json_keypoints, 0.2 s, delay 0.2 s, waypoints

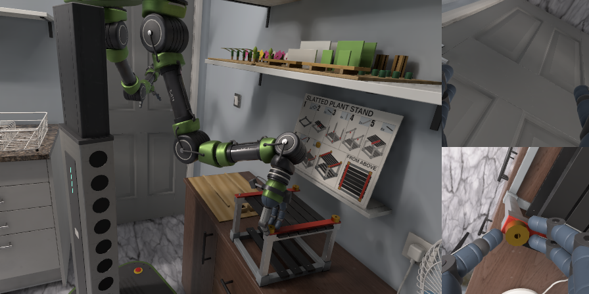R 160 -682 1009, 8 1 -100, 98 17 8, 27, tips 0 -22 144, 12 22 146, -12 22 146. L 531 685 1111, 33 34 -88, -94 6 -33, 126, tips 0 75 145, 12 -74 147, -12 -74 147. Base. Camera -440 -1066 1471, 66 68 -32, 73 -67 8
{"right": {"points": [149.7, -683.7, 1129.0, 136.4, -686.2, 1007.4, 182.8, -678.3, 1011.4], "thumb": [0.0, -22.4, 144.4], "index": [11.5, 22.2, 146.2], "middle": [-11.5, 21.7, 146.2]}, "left": {"points": [491.3, 643.7, 1216.2, 462.6, 689.6, 1086.5, 600.1, 680.4, 1135.2], "thumb": [0.0, 75.2, 145.4], "index": [11.5, -74.1, 146.5], "middle": [-11.5, -74.1, 146.5]}, "base": [0.0, 0.0, 0.000]}

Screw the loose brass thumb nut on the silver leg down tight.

{"right": {"points": [154.9, -691.7, 1129.0, 145.8, -703.7, 1007.2, 176.4, -663.5, 1011.5], "thumb": [0.0, -23.5, 145.3], "index": [11.5, 22.8, 146.1], "middle": [-11.5, 23.7, 146.2]}, "left": {"points": [491.3, 644.1, 1215.9, 462.8, 690.0, 1086.2, 600.2, 680.8, 1135.1]}, "base": [-0.1, 0.0, -0.001]}
